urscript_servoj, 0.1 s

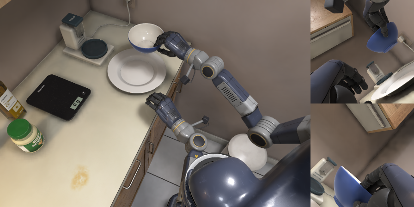R joints -19 33 -5 78 16 -23 -19, 667 76 180, 71 33 -62, 50 38 78, 3, tips 15 35 124, 21 55 124, 5 52 125, -13 56 122, -27 63 108. L joints -46 -11 10 100 -94 -54 92, 498 151 66, 79 29 -54, -52 -14 -84, 21, tips 15 -29 124, 21 -64 125, 4 -65 125, -13 -66 122, -27 -67 110. Torso joints 649. Camera 47 369 837, 48 -23 -84, -37 -93 5
servoj([-0.3335, 0.5797, -0.0922, 1.3590, 0.2825, -0.4001, -0.3236]) # right
rq_move(246) # right
set_thumb([0.015, 0.035, 0.124]) # right
set_index([0.021, 0.055, 0.124]) # right
set_middle([0.005, 0.052, 0.125]) # right
set_ring([-0.013, 0.056, 0.122]) # right
set_little([-0.027, 0.063, 0.108]) # right
servoj([-0.7952, -0.1924, 0.1825, 1.7428, -1.6463, -0.9454, 1.6108]) # left
rq_move(200) # left
set_thumb([0.015, -0.029, 0.124]) # left
set_index([0.021, -0.064, 0.125]) # left
set_middle([0.004, -0.065, 0.125]) # left
set_ring([-0.013, -0.066, 0.122]) # left
set_little([-0.027, -0.067, 0.110]) # left
set_torso([0.649])

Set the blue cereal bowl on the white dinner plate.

servoj([-0.4495, 0.5575, -0.0339, 1.2386, 0.1842, -0.2205, -0.2583]) # right
rq_move(255) # right
set_thumb([0.015, 0.063, 0.111]) # right
set_index([0.021, 0.045, 0.120]) # right
set_middle([0.004, 0.049, 0.123]) # right
set_ring([-0.012, 0.052, 0.120]) # right
set_little([-0.026, 0.062, 0.109]) # right
servoj([-0.8164, -0.3643, 0.1804, 1.9178, -1.5911, -0.9934, 1.6013]) # left
rq_move(186) # left
set_thumb([0.015, -0.025, 0.124]) # left
set_index([0.021, -0.069, 0.125]) # left
set_middle([0.004, -0.070, 0.125]) # left
set_ring([-0.013, -0.070, 0.122]) # left
set_little([-0.027, -0.072, 0.110]) # left
set_torso([0.650])
